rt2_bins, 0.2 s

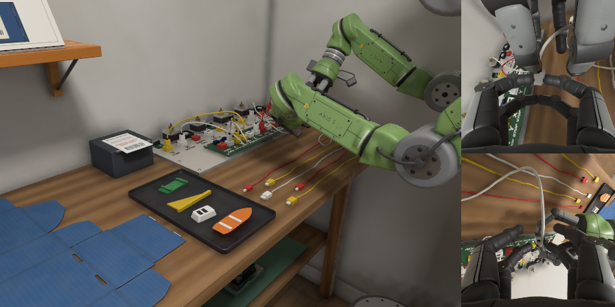R 445 -44 127, 15 54 -83, -33 82 47, 47, tips 18 -31 147, 18 33 147, -18 21 147, -18 -18 147. L 478 -14 87, 43 -73 -54, -86 -15 -49, 11, tips 18 14 131, 18 -13 131, -18 -6 130, -18 6 130. Base. Camera -28 831 416, 60 -69 -41, -75 -66 1

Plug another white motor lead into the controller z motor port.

0 128 131 122 129 127 128 158 128 128 128 128 128 128 128 128 128 128 128 128 128 128 128 128 128 128 255 128 128 128 128 128 128 128 128 128 128 128 128 128 128 128
